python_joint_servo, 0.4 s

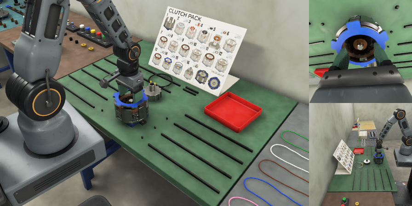R joints -8 19 133 0 27 0, 384 45 106, 1 0 -100, -13 99 0, 66. Torso joints 577. Base. Camera -61 -631 703, 50 60 -62, 77 -64 -1
arm.servo_j([-0.137, 0.337, 2.320, 0.005, 0.479, 0.000])
arm.gripper.move(0.066)
torso.move(0.577)
base.move(0.000, 0.000, 0.000)

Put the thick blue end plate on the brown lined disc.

arm.servo_j([-0.135, 0.355, 2.320, 0.005, 0.461, 0.006])
arm.gripper.move(0.073)
